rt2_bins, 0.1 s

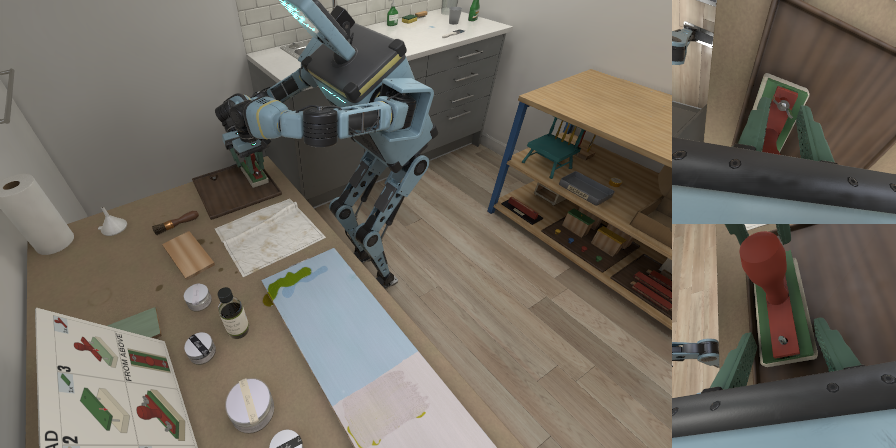R 513 -78 45, 3 76 -65, 100 -4 0, 64. L 517 29 76, 0 0 -100, 99 10 0, 30. Base. Camera 833 1173 845, -35 -65 -68, -86 51 -4

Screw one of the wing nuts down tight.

0 128 128 128 128 128 128 200 128 128 122 127 128 128 185 128 128 128
